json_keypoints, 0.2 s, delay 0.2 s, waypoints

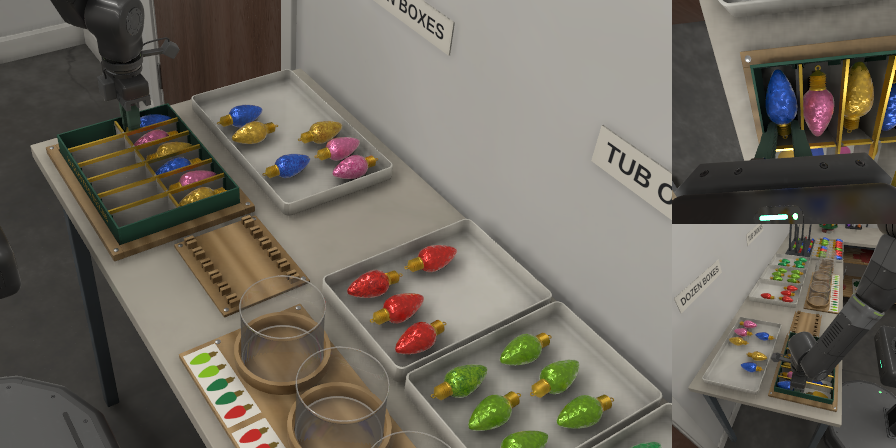R 465 205 795, 0 0 -100, 0 -100 0, 19. Base. Camera 54 -1092 1722, 42 63 -66, 85 -53 4
{"arm": {"points": [465.6, 205.1, 915.0, 465.4, 224.7, 794.9, 465.3, 185.2, 795.0]}, "base": [0.0, 0.0, 0.000]}

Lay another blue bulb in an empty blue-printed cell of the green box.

{"arm": {"points": [465.6, 204.6, 915.0, 465.3, 226.2, 795.0, 465.4, 183.7, 794.9]}, "base": [0.2, 0.5, 0.001]}
